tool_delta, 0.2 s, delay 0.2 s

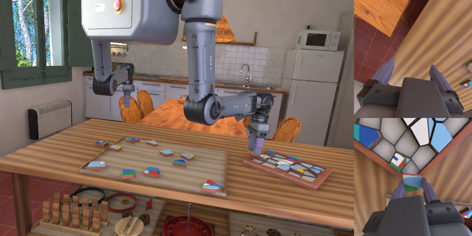R 355 349 997, 0 100 0, 14 0 -99, 47. L -284 290 1484, 0 100 0, 26 0 -96, 94. Base. Camera 423, 2 23 97, 100 -7 0

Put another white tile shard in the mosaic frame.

R535500500500501535496 L500500500 B500500500
